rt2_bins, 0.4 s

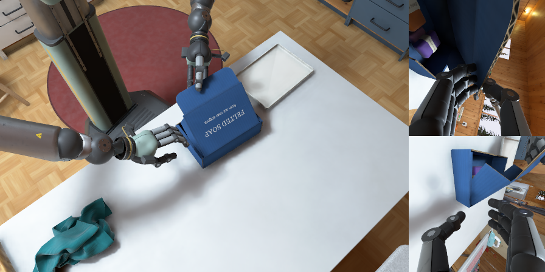R 580 -181 963, 38 68 -62, 6 65 75, 43, tips 0 -31 145, 23 29 147, 0 29 146, -23 29 146. L 526 -4 1009, 58 -79 -17, 21 -5 98, 0, tips 0 10 144, 23 -8 147, 0 -5 145, -23 -2 145. Base. Camera 941 -458 1841, -32 36 -88, 79 61 -4

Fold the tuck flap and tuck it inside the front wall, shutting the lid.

0 175 132 115 171 144 158 151 128 125 128 128 130 128 128 130 128 128 130 128 127 129 117 115 78 130 255 128 128 128 128 129 128 128 128 128 128 128 128 128 128 128
